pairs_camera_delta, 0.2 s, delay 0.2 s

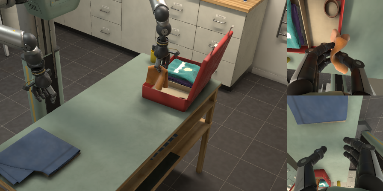R -444 13 1663, 9 77 63, -83 -30 48, 45, tips 0 -32 145, 23 30 146, 0 31 146, -23 31 147. L 88 -141 1910, -5 81 58, -49 49 -72, 5, tips 0 8 143, 23 -9 145, 0 -14 147, -23 -9 145. Base. Camera 1190, 5 -82 -58

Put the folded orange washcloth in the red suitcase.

R: position x=+0 y=+0 z=+0 rotation rx=-0.1 ry=-0.1 rz=+0.0 grip=+1 thumb thumb_x=+0 thumb_y=+0 thumb_z=+0 index index_x=+0 index_y=+0 index_z=+0 middle middle_x=+0 middle_y=-1 middle_z=+0 ring ring_x=+0 ring_y=-1 ring_z=+0 | L: position x=+11 y=-2 z=+10 rotation rx=+0.0 ry=+0.0 rz=-0.1 grip=-5 thumb thumb_x=+0 thumb_y=-8 thumb_z=-3 index index_x=+0 index_y=+1 index_z=+0 middle middle_x=+0 middle_y=+8 middle_z=-3 ring ring_x=+0 ring_y=+2 ring_z=-1 | base forward=+0 left=+0 turn_left=+0.0
